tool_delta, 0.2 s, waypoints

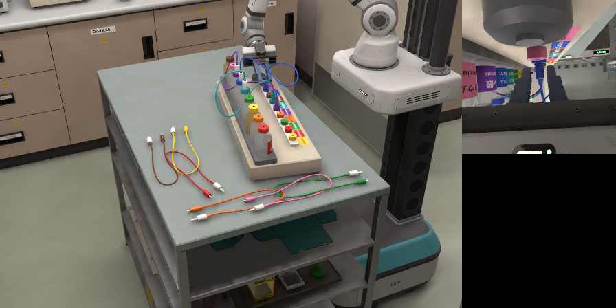R 89 830 1700, 16 48 -86, 98 1 19, 21. Base. Camera 924, -1 55 84, 100 3 0

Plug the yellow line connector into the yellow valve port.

R494494453498505500500 B500500500
